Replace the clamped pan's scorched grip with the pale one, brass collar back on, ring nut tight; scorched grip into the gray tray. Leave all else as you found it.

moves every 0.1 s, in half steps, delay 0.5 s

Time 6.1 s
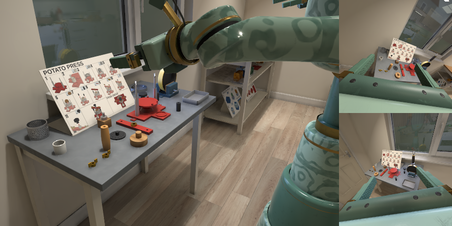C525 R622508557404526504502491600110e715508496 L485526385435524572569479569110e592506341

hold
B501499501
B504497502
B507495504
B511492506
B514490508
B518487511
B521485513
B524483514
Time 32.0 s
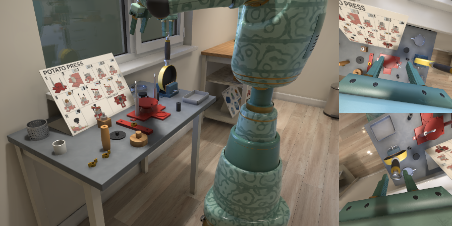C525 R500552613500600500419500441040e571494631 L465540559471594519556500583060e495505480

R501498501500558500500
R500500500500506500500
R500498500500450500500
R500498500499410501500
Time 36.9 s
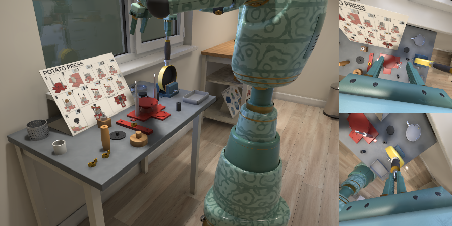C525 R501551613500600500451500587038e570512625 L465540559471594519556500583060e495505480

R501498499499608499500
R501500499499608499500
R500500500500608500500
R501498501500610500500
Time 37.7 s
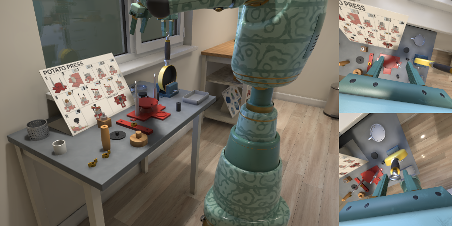C525 R500551613500600500585500552040e571507628 L465540559471594519556500583060e495505480

R500498500499608499500
R500500500499608499500
R501498499500608500500
R503498500500610500500
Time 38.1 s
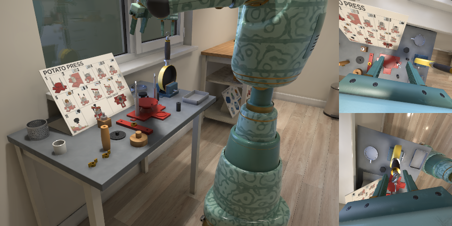C525 R500551613500600500596500473040e571504630 L465540559471594519556500583060e495505480

R501498499499610499500
R501498499499608499500
R501498499499608499500
R500498500500608500500
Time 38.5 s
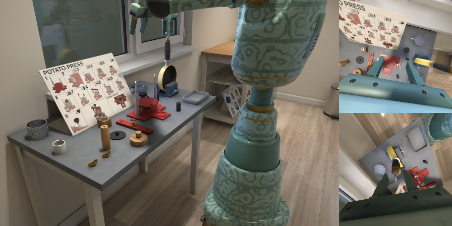C525 R500551613500600500537500407040e571501631 L465540559471594519556500583060e495505480

R500500500500608500500
R501498499500608500500
R501498499499610499500
R501498499497608500500
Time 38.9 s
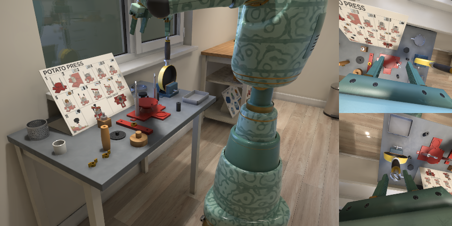C525 R500551613500600500468500405040e571497631 L465540559471594519556500583060e495505480

R501500499500608500500
R501498499500608500500
R501498499500600500460
R501498501500558500500
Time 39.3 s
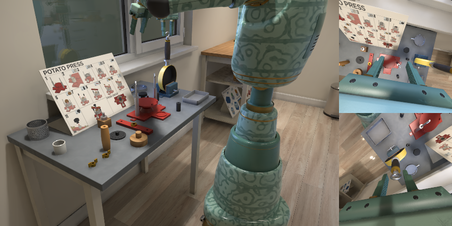C525 R500551613500600500405500468040e571493631 L465540559471594519556500583060e495505480

R500500500500506500500
R500498500500450500500
R500498500500412500500
R500498500499394501500
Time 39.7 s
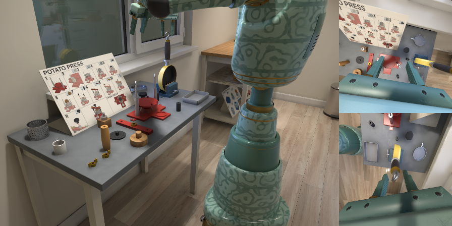C525 R500551613500600500406500535020e571489631 L465540559471594519556500583060e495505480

R501500501500390503500
R501500501500390503500
R501500501500392500500
R501500501501392501500
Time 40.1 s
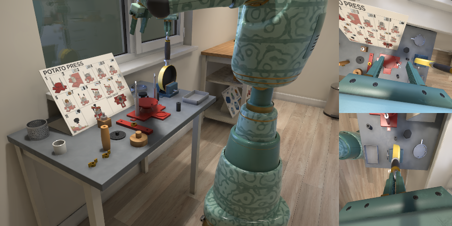C525 R500551613500600500400500510005e571491631 L465540559471594519556500583060e495505480

R501500501501390501500
R501500501501392501500
R503500503500392503500
R503500503500390503500
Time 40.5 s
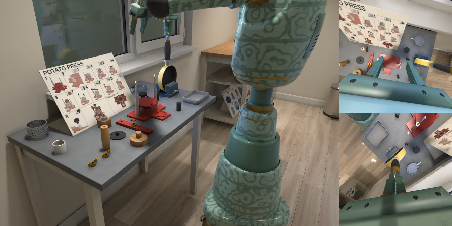C525 R500551613500600500425500434005e571495631 L465540559471594519556500583060e495505480

R503500503500392503500
R503500503500392503500
R502500504500392503500
R503500506499390501500
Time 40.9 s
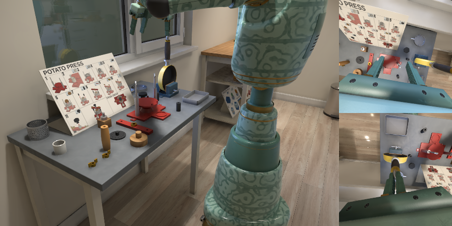C525 R500551613500600500497500400005e571499630 L465540559471594519556500583060e495505480

R503500506499390501500
R503500506500392503500
R503500506500392503500
R502500507500392500500
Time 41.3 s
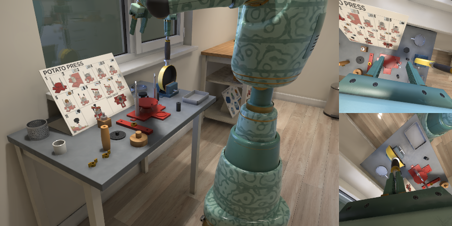C525 R500551612500600500570500429005e571503630 L465540559471594519556500583060e495505480

R502500507500390500500
R502500507501392501500
R502500507501392501500
R502500507501392501500
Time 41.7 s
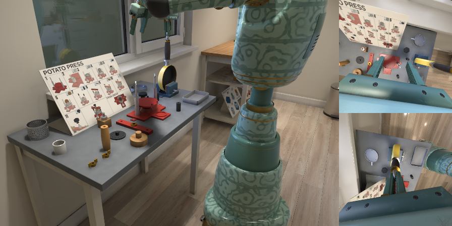C525 R500551612500600500600500502005e571506629 L465540559471594519556500583060e495505480

R500500506500390503500
R500500506500390503500
R500500506500392503500
R500502506500392503500
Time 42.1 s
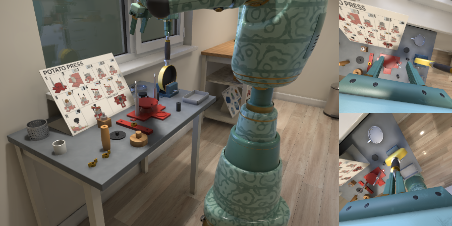C525 R501551612500600500567500574005e570509627 L465540559471594519556500583060e495505480

R500502506500398503500
R500502506500438503500
R500502506499478501500
hold
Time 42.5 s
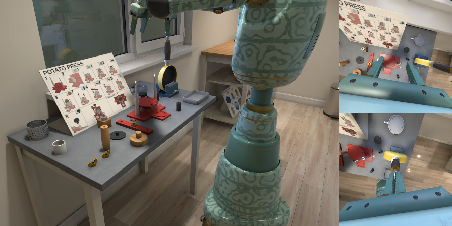C525 R501551612501600500481500598005e570512625 L465540559471594519556500583060e495505480

hold
R500500503500500500500
hold
hold
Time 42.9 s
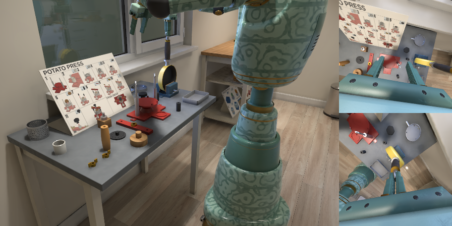C525 R501551613500600500446500584005e570513624 L465540559471594519556500583060e495505480

hold
R500500500500500500500
hold
hold
hold
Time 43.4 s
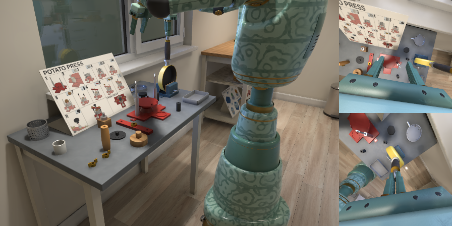C525 R501551612501600500444500583005e570513624 L465540559471594519556500583060e495505480

R500500500500500500500
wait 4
R500500503500508500535
R500502503499520501500
R500500503499552501500
R501500501500582500500
R501498499500594500500
R501498499500596500500
R501498499500598500500
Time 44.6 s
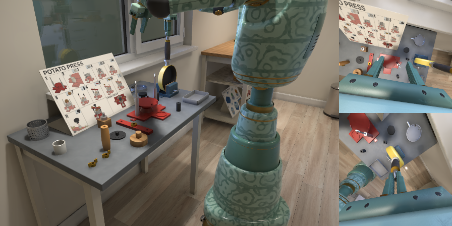C525 R500551613501600500448500585038e570513624 L465540559471594519556500583060e495505480

R501498499500598500500
R501498499500596500500
R501498499499598499500
R500498500499598499500
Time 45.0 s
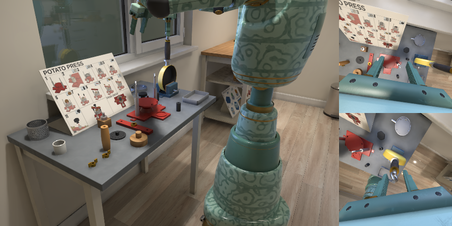C525 R500551613500600500514500599040e570511626 L465540559471594519556500583060e495505480

R501498501500598500500
R503500500500596500500
R501500499499596499500
R499498499499598499500
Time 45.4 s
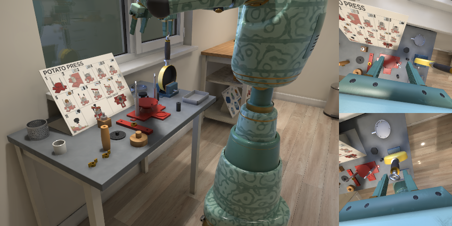C525 R500551613500600500570500571040e571508628 L465540559471594519556500583060e495505480

R501498499500590500460
R503498500500552500500
R500498500500504500500
R500498500500454500500
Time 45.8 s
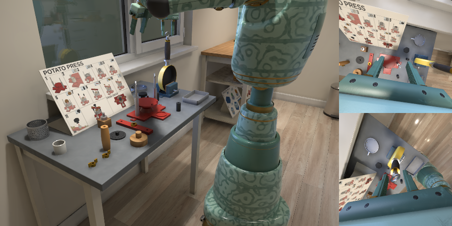C525 R501551613500600500600500506040e571506629 L465540559471594519556500583060e495505480

R500498500500420500500
R500498500500406500500
R503498500501402501500
R503498500501402501500
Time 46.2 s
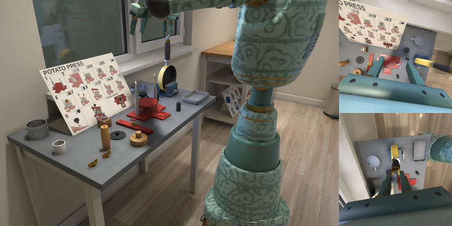C525 R501551613500600500591500458005e571504630 L465540559471594519556500583060e495505480

R501498501500402500500
R503498500500402500500
R503498500501402501500
R504498501501404501500
